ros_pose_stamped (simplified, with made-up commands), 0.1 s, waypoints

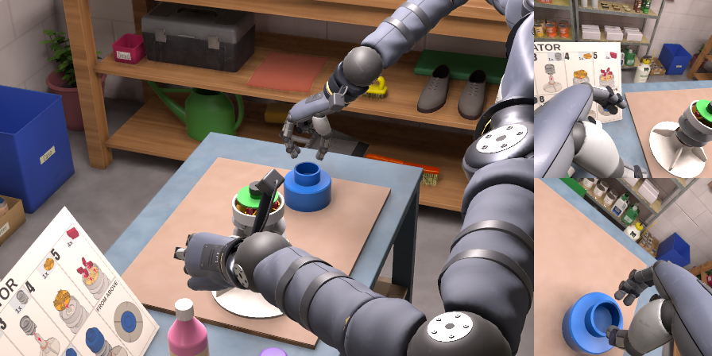R 501 -275 123, 0 0 -100, 100 -1 0, 34, tips 15 22 124, 24 71 125, 7 72 126, -10 40 66, -22 39 59. L 442 246 261, 4 -71 -70, -100 -6 0, 82, tips 15 2 124, 24 -95 125, 6 -96 125, -10 -40 66, -21 -39 59. Base. Camera 18 1151 1040, 31 -78 -54, -94 -35 -4
right_pose: {position: {x: 0.5007, y: -0.2753, z: 0.1225}, orientation: {x: 0.710, y: 0.704, z: 0.000, w: 0.001}}
right_gripper: {position: 0.0344}
right_thumb: {thumb_x: 0.0148, thumb_y: 0.0218, thumb_z: 0.1238}
right_index: {index_x: 0.0237, index_y: 0.0710, index_z: 0.1251}
right_middle: {middle_x: 0.0065, middle_y: 0.0715, middle_z: 0.1256}
right_ring: {ring_x: -0.0100, ring_y: 0.0402, ring_z: 0.0660}
right_little: {little_x: -0.0215, little_y: 0.0391, little_z: 0.0594}
left_pose: {position: {x: 0.4424, y: 0.2455, z: 0.2612}, orientation: {x: 0.671, y: -0.634, z: 0.279, w: 0.266}}
left_gripper: {position: 0.0822}
left_thumb: {thumb_x: 0.0149, thumb_y: 0.0017, thumb_z: 0.1244}
left_index: {index_x: 0.0241, index_y: -0.0953, index_z: 0.1252}
left_middle: {middle_x: 0.0062, middle_y: -0.0957, middle_z: 0.1254}
left_ring: {ring_x: -0.0097, ring_y: -0.0397, ring_z: 0.0663}
left_little: {little_x: -0.0210, little_y: -0.0393, little_z: 0.0594}
base: {forward: 0.0000, left: 0.0000, turn_left: 0.000}

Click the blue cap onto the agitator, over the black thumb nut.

right_pose: {position: {x: 0.5007, y: -0.2753, z: 0.1205}, orientation: {x: 0.710, y: 0.704, z: 0.000, w: 0.001}}
right_gripper: {position: 0.0378}
right_thumb: {thumb_x: 0.0149, thumb_y: 0.0174, thumb_z: 0.1243}
right_index: {index_x: 0.0237, index_y: 0.0761, index_z: 0.1256}
right_middle: {middle_x: 0.0065, middle_y: 0.0760, middle_z: 0.1256}
right_ring: {ring_x: -0.0100, ring_y: 0.0402, ring_z: 0.0662}
right_little: {little_x: -0.0210, little_y: 0.0390, little_z: 0.0588}
left_pose: {position: {x: 0.4421, y: 0.2456, z: 0.2614}, orientation: {x: 0.672, y: -0.629, z: 0.284, w: 0.268}}
left_gripper: {position: 0.0833}
left_thumb: {thumb_x: 0.0147, thumb_y: 0.0023, thumb_z: 0.1244}
left_middle: {middle_x: 0.0061, middle_y: -0.0955, middle_z: 0.1254}
left_ring: {ring_x: -0.0097, ring_y: -0.0398, ring_z: 0.0664}
left_little: {little_x: -0.0215, little_y: -0.0393, little_z: 0.0589}
base: {forward: -0.0002, left: 0.0000, turn_left: 0.001}
